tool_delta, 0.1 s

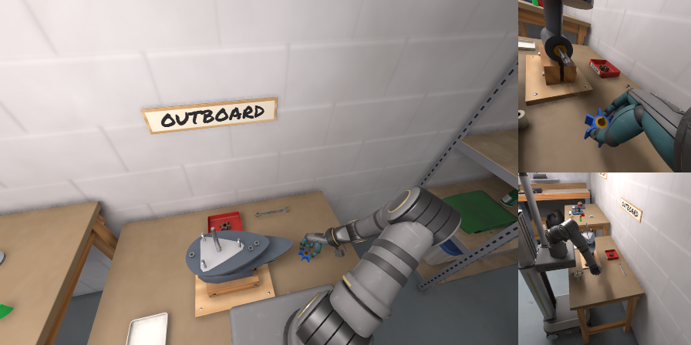R 178 769 354, -32 89 -34, -74 0 68, 12, tips 13 22 104, 13 55 105, 6 38 53. Base. Head -12 44. Camera 850, 0 69 72, 100 0 0

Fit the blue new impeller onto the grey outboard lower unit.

R499523460492500514488t502519494i503482494m500500500 B500500500 E500500
